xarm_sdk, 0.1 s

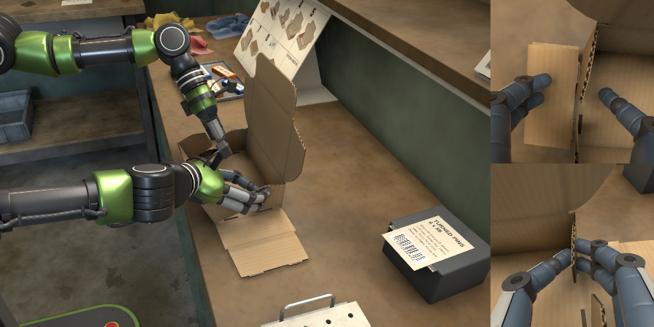R 535 -100 45, 87 -1 -49, 0 -100 1, 0, tips 0 -6 145, 12 10 147, -12 9 146. L 516 113 33, 33 1 -94, 4 -100 0, 56, tips 0 39 145, 12 -31 147, -12 -39 146. Base. Camera 343 -656 554, 23 77 -60, 96 -29 0
right.set_servo_cartesian([535.1, -100.0, 44.8, 178.5, -60.8, 1.2])
right.set_gripper_position(0)
right.move_thumb(0.0, -5.8, 144.5)
right.move_index(11.5, 10.0, 146.8)
right.move_middle(-11.5, 9.0, 146.4)
left.set_servo_cartesian([515.7, 113.3, 32.6, 179.9, -19.2, 2.3])
left.set_gripper_position(379)
left.move_thumb(0.0, 38.6, 145.4)
left.move_index(11.5, -30.7, 146.6)
left.move_middle(-11.5, -38.7, 146.1)
base.move(0.0, 0.0, 0.0)

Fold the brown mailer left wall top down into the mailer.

right.set_servo_cartesian([535.4, -99.3, 43.5, 178.7, -60.7, 1.2])
right.set_gripper_position(1)
right.move_thumb(0.0, 6.1, 138.7)
right.move_index(11.5, 0.9, 143.4)
right.move_middle(-11.5, -0.1, 142.4)
left.set_servo_cartesian([513.8, 118.3, 32.9, 179.8, -19.2, 2.3])
left.set_gripper_position(424)
left.move_thumb(0.0, 39.6, 145.4)
left.move_index(11.5, -37.7, 146.9)
left.move_middle(-11.5, -44.1, 146.3)
